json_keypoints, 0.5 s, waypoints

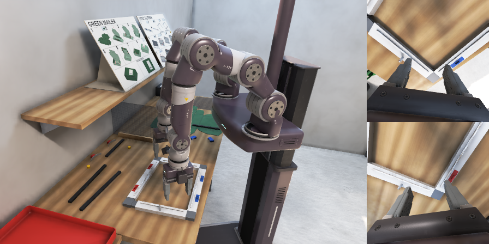R 376 -20 72, 1 1 -100, 99 17 1, 70. L 361 233 68, -1 0 -100, -98 -18 1, 70. Base. Camera 490 896 681, -18 -88 -44, -98 18 4
{"right": {"points": [375.3, -20.8, 192.0, 332.2, -27.7, 71.5, 420.5, -12.3, 72.4]}, "left": {"points": [362.5, 233.0, 188.4, 317.2, 224.8, 68.9, 405.5, 241.3, 68.0]}, "base": [0.0, 0.0, 0.000]}

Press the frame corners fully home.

{"right": {"points": [305.0, -57.9, 174.0, 264.6, -40.9, 53.6, 347.7, -74.6, 54.3]}, "left": {"points": [436.5, 272.1, 178.4, 393.9, 288.2, 58.7, 477.7, 255.7, 58.2]}, "base": [0.1, -0.2, 0.001]}
